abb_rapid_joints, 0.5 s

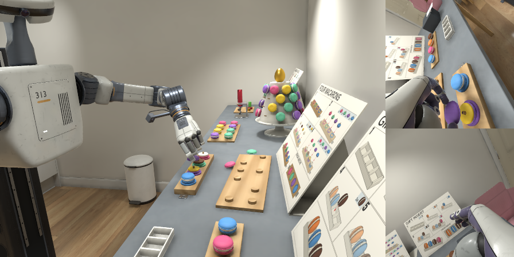R joints -7 47 76 128 -87 85 -111, 350 -447 346, 61 73 -31, 77 -63 7, 96, tips 15 -12 123, 21 106 124, 4 106 125, -13 107 122, -28 104 102. L joints 66 57 -70 123 68 -56 -16, 500 139 65, 35 10 -93, -26 97 1, 21, tips 16 -21 107, 17 -69 108, 6 -46 63, -10 -42 56, -22 -42 51. Torso joints 598. Base. Camera 725 -673 377, -26 94 -24, 97 25 -7
T_ROB_R: MoveAbsJ [-7.1,47.4,76.4,128.5,-87.2,85.3,-111.0], vmax, fine, tool0;
T_ROB_R: g_MoveTo 96.0;
T_ROB_R: Set_thumb [14.9,-12.0,123.1];
T_ROB_R: Set_index [21.1,105.6,124.2];
T_ROB_R: Set_middle [3.9,106.3,125.3];
T_ROB_R: Set_ring [-12.6,106.7,121.6];
T_ROB_R: Set_little [-28.1,104.4,102.2];
T_ROB_L: MoveAbsJ [65.9,56.8,-70.2,122.8,67.5,-56.1,-16.1], vmax, fine, tool0;
T_ROB_L: g_MoveTo 20.9;
T_ROB_L: Set_thumb [16.1,-21.5,107.4];
T_ROB_L: Set_index [16.9,-69.3,107.7];
T_ROB_L: Set_middle [6.4,-45.5,62.5];
T_ROB_L: Set_ring [-10.0,-42.2,56.0];
T_ROB_L: Set_little [-21.9,-42.0,50.8];
Set_torso [597.5];
Set_base [0.0,0.0,0.0];

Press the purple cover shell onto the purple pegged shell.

T_ROB_L: MoveAbsJ [63.3,55.9,-71.8,122.1,63.1,-54.9,-15.7], vmax, fine, tool0;
T_ROB_L: g_MoveTo 5.4;
T_ROB_L: Set_thumb [17.1,-29.8,104.1];
T_ROB_L: Set_index [18.5,-59.3,103.7];
T_ROB_L: Set_middle [6.5,-45.5,62.4];
T_ROB_L: Set_ring [-10.4,-41.7,56.7];
T_ROB_L: Set_little [-21.4,-41.5,51.1];
